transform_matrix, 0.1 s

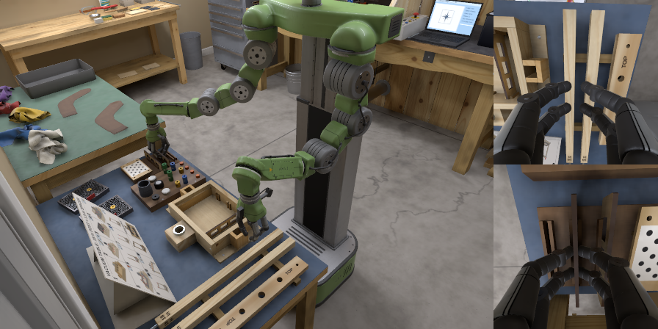R 393 -629 705, 0 0 -100, 100 -1 0, 1, tips 18 -8 146, 18 9 146, -18 9 147, -18 -8 147. L 479 166 819, 0 0 -100, 1 100 0, 12, tips 18 14 147, 18 -14 146, -18 -14 146, -18 14 146. Base. Camera 960 762 1663, -50 -63 -60, -75 66 -6
right matrix: 0.007 1.000 0.001 0.393 1.000 -0.007 0.003 -0.629 0.003 0.001 -1.000 0.705; gripper: 0.001; thumb: 0.018 -0.008 0.146; index: 0.018 0.009 0.146; middle: -0.018 0.009 0.147; ring: -0.018 -0.008 0.147
left matrix: -1.000 0.006 0.000 0.479 0.006 1.000 0.001 0.166 0.000 0.001 -1.000 0.819; gripper: 0.012; thumb: 0.018 0.014 0.147; index: 0.018 -0.014 0.146; middle: -0.018 -0.014 0.146; ring: -0.018 0.014 0.146
base: 0.000 0.000 0.000

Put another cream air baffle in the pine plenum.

right matrix: 0.007 1.000 0.001 0.393 1.000 -0.007 0.002 -0.630 0.002 0.001 -1.000 0.707; gripper: 0.000; thumb: 0.019 0.009 0.137; index: 0.018 -0.016 0.132; middle: -0.018 -0.017 0.133; ring: -0.018 0.017 0.133
left matrix: -1.000 0.006 0.000 0.479 0.006 1.000 0.000 0.166 0.000 0.000 -1.000 0.819; gripper: 0.013; index: 0.018 -0.014 0.147; middle: -0.018 -0.014 0.147; ring: -0.018 0.014 0.147
